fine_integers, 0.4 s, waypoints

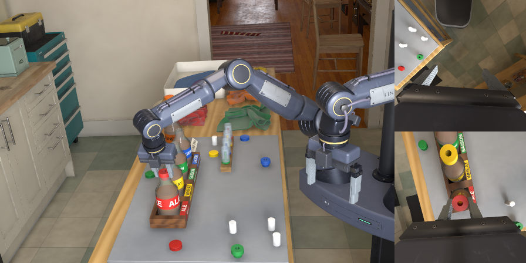R 536 -442 1049, -27 -21 -94, -60 80 0, 37. L 429 120 1189, 0 0 -100, 0 100 0, 110. Base. Camera 1246 708 1829, -54 -72 -43, -77 63 -9
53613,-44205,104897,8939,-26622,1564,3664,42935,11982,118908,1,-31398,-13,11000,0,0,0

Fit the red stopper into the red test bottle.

53624,-44235,104801,8874,-26668,1570,5764,42988,12036,118856,3,-31408,-5,11000,5,15,5
